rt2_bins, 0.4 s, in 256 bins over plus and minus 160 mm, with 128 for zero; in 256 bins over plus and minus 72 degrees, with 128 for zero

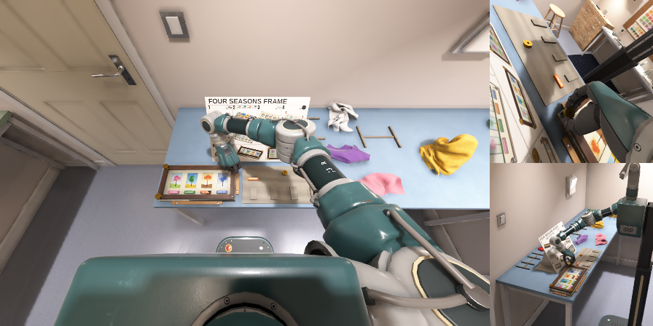R 456 52 834, 1 0 -100, -86 -51 -1, 19, tips 15 29 124, 24 64 125, 6 64 125, -10 40 66, -22 39 60. Base. Head 0 62. Camera 118 0 1495, 47 0 -88, 0 -100 0

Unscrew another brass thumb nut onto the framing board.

0 127 128 128 129 128 97 178 127 124 129 128 131 129 128 131 128 128 128 128 128 128 128 128 128 128 128 128
